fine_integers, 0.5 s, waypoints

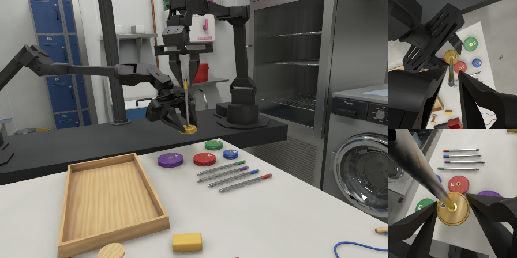R 316 144 79, 63 31 -71, 46 -89 3, 47. L 310 146 201, 2 0 -100, 53 85 1, 20. Camera 1004 -85 294, -90 32 -29, 35 94 -5
31599,14361,7931,-26856,-6696,-11155,4658,31022,14622,20082,8564,30010,42,1991

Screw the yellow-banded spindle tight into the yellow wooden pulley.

31494,14423,7936,-26920,-6793,-11078,4171,31211,14554,20082,-8760,29947,-219,1991
